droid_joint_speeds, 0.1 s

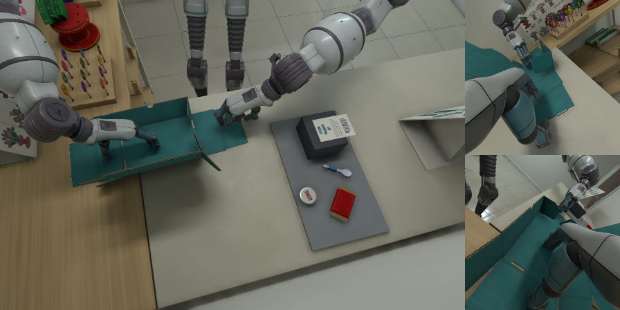R joints 76 46 -85 76 116 -63 -98, 685 -220 841, 12 7 -99, -35 94 2, 119, tips 23 -13 151, 29 123 155, 6 130 154. L joints 41 47 -51 108 70 -49 -32, 567 101 839, 9 -10 -99, -33 94 -13, 33, tips 23 -21 138, 23 -95 139, 9 -54 93. Torso joints 546. Base. Camera 1036 75 1633, -40 2 -92, -4 100 4

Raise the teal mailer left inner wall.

[0.00, 0.00, 0.00, 0.01, 0.00, 0.00, 0.00, 0.13, 0.000, 0.000, 0.000, 0.000, 0.000, 0.000, 0.000, 0.000, 0.000, -0.04, -0.03, -0.02, -0.07, -0.01, 0.05, -0.06, 0.72, 0.000, 0.000, 0.000, 0.000, 0.000, 0.000, 0.000, 0.000, 0.000, 0.000, 0.000, 0.000, 0.00]
